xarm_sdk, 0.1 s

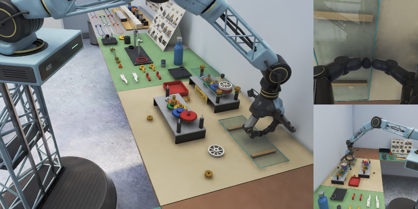R 933 48 23, 5 3 -100, 88 46 6, 18, tips 0 -20 158, 30 120 161, 0 22 160, -30 122 160. Base. Camera 669 -787 666, -14 83 -54, 99 17 0
arm.set_servo_cartesian([932.8, 48.5, 23.5, 176.8, 0.0, 117.7])
arm.set_gripper_position(100)
arm.move_thumb(0.0, -19.6, 158.1)
arm.move_index(30.3, 119.6, 161.4)
arm.move_middle(0.0, 21.6, 160.3)
arm.move_ring(-30.3, 121.9, 159.5)
base.move(0.0, 0.0, 0.0)

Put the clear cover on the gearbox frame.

arm.set_servo_cartesian([932.8, 48.4, 23.6, 176.8, 0.0, 117.7])
arm.set_gripper_position(91)
arm.move_thumb(0.0, -20.1, 158.1)
arm.move_index(30.3, 124.6, 156.4)
arm.move_middle(0.0, 21.3, 160.1)
arm.move_ring(-30.3, 125.2, 156.4)
